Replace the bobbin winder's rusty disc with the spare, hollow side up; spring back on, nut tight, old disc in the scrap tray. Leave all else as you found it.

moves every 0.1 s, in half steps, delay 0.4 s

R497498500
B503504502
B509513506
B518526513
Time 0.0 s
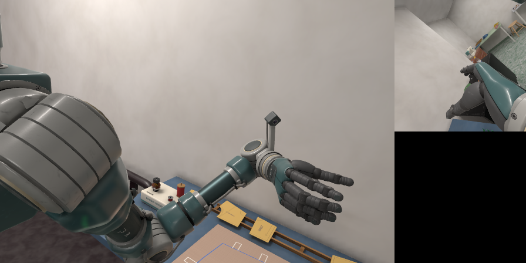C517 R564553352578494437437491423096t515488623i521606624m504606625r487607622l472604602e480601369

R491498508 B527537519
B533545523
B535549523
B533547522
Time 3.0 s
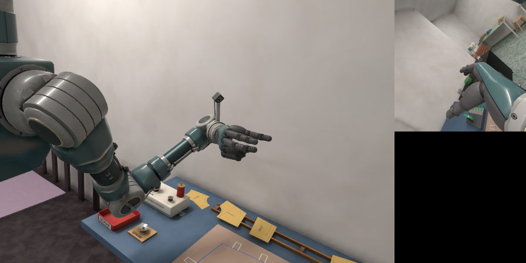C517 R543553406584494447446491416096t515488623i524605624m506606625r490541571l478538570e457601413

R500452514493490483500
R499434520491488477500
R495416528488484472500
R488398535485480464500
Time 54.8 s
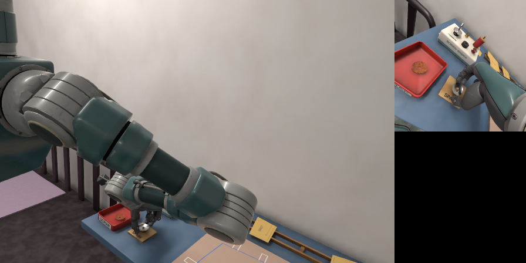C517 R470643438501600502555498584038t515520624i524573625m506573626r490540566l478539559e520577366

Rt500501500i500499500m500499500
Rt500505499i499498499m500498498r500500498l501500499
Rm500499498r500500497l501501498
Rt501507499i499497499m500496499l501500497
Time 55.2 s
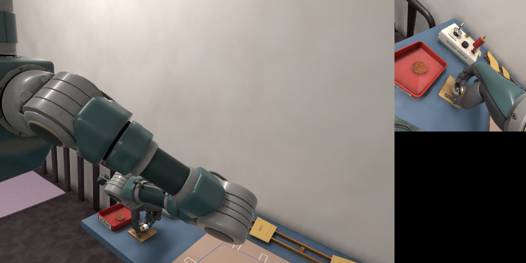C517 R470643438501600502555498584030t515523624i524568625m506568626r490540566l478539559e520577366

Rr500500497
Ri500496500r500500497l500500498
hold
hold
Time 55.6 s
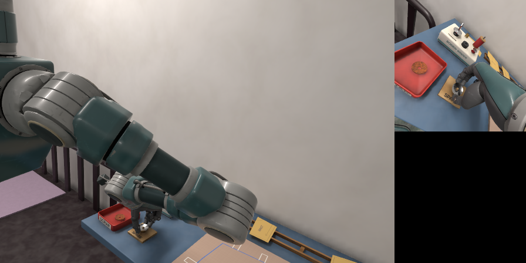C517 R470643438501600502555498584029t515524624i523567625m506567625r490540564l479539558e520577366

hold
Rt500505499r500501499l500501499
R497496500
R497492500
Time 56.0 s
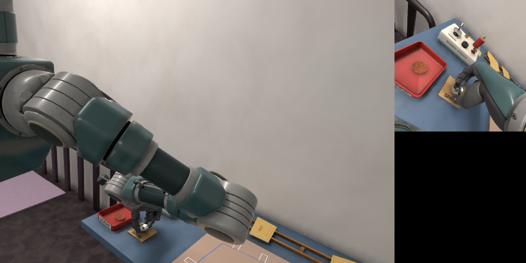C517 R471643438501600502555498584028t515524624i524567626m506566626r490540561l479540555e520577366

R497488500
R497484500
R497478500t500503500i500497499m500497499
R498460501
R498456504
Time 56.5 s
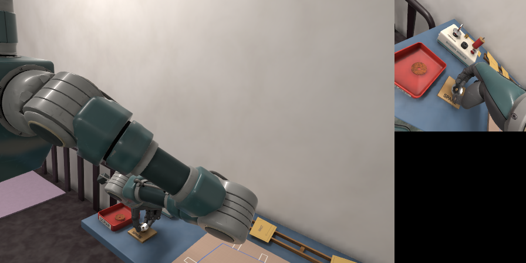C517 R471641438501600502555498584024t515526624i524566626m506565626r490541560l478540554e520576366

R497472502t500498501i500501501m500501501r500500502l501499502
Rt500502501i500497501m500496501r500499506l501499505
Rt500503500
Rt500505500i500494500m500495500
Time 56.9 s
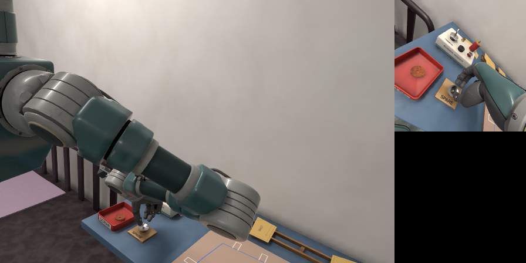C517 R471635438501600502555498584018t515530624i524563625m506562625r490541560l478541554e521575366

Rt500505500i500494500m500494500l500500501
Rt500504500i500494500m500494500
Rt500504500i500493500m500494500
Rt500501500i500497500m500500499
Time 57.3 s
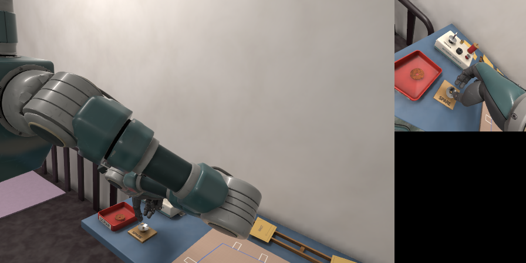C517 R471633438501600502555498584013t515532624i524560626m506559626r490540566l479539559e522574366

R498504497t500494500i500511500m500510499
R497510495t499488500i500516500m500516500
R498510494t500485500i500517500m500518500
R497506495t500489500i500512499
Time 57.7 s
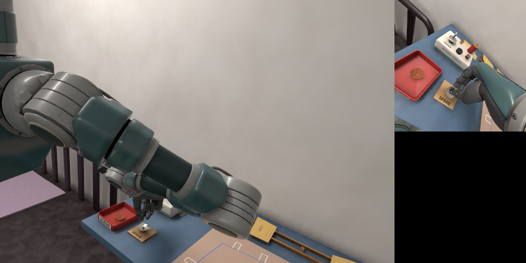C517 R471633438501600502555498584002t515536624i524553626m506552626r490540566l479539559e522574366

hold
R497500500
hold
hold
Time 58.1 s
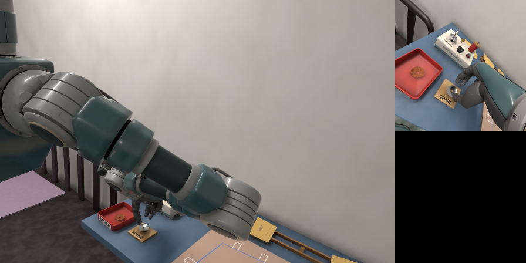C517 R471635438501600502554498584030t515524625i524569626m506569625r490540566l479539559e521574366

R496518501
R496536501
R497538500500502500500
R497528500
R497516500
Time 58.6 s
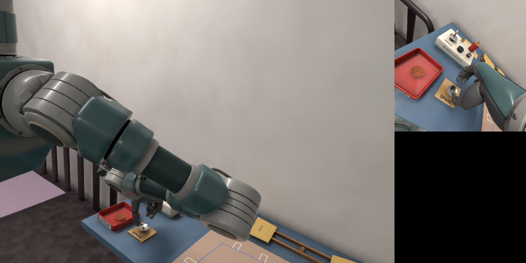C517 R471635438501600502555498584038t515521624i524573625m506573625r490540566l479539559e521574365

hold
hold
hold
Rt500506500i500495500m500496500
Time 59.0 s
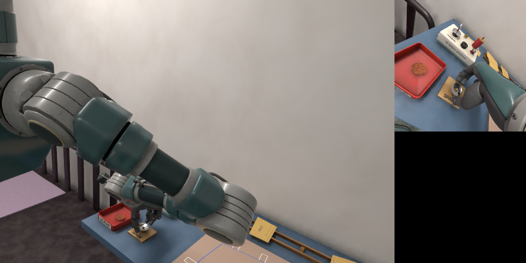C517 R470642438501600502555498583038t515520624i524573625m506573625r490540566l479539559e520577365

hold
Rt500506500m500496500
Rt500500499i500495500m500496500
Ri499500500m500496500
Rt500504499i499499500m500499500r500500499
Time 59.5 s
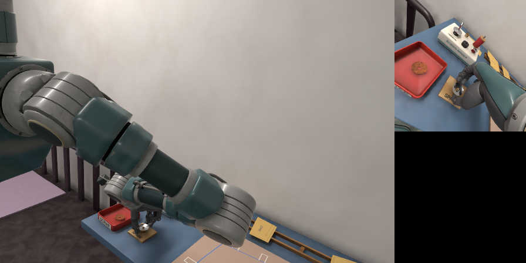C517 R470643438501600502555498583033t515523625i524571625m506571625r490540566l479539559e519578365

Rt500508499r500500497l500500498
Ri500499499
Rt500505499r500500497l500500497
Ri500498499r500500497
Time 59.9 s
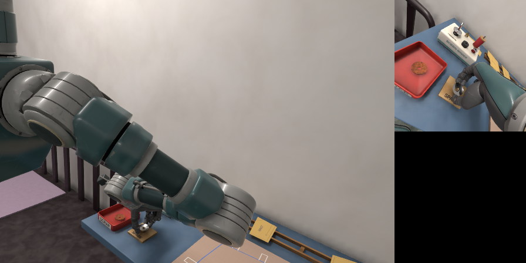C517 R470643438501600502555498583030t515523624i524568625m506567625r490540566l479539559e519578365

Rm500498499r500501498l500501498
Rt501504500r500501498
hold
hold
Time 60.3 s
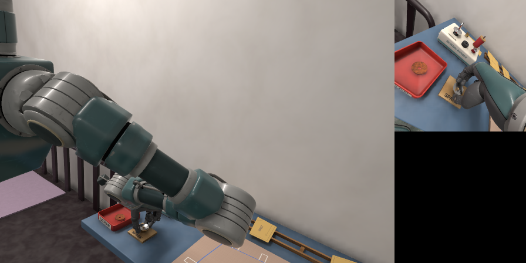C517 R470643438501600502555498583029t515525624i524569625m506569625r490540563l479539557e519578365

R496498498
R496494498
R496492498
R497488500
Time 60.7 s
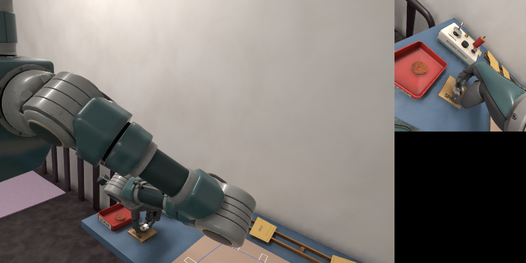C517 R470643438501600502555498583029t515525625i524569625m506568625r490541561l478540555e519578365

R499484498
R499476498
R498460501
R498444511e512478514
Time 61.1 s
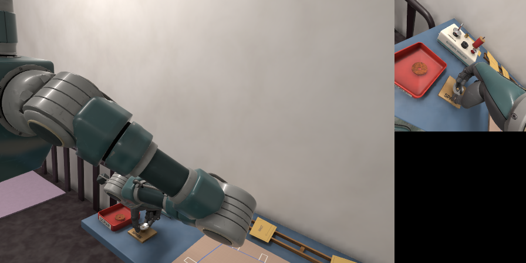C517 R470642438501600502555498583029t516525625i524569625m506569625r490541561l478540555e520577365

R499436537e510478532
R500438563e504484551
R501446585e497490563
R502454594e492492569
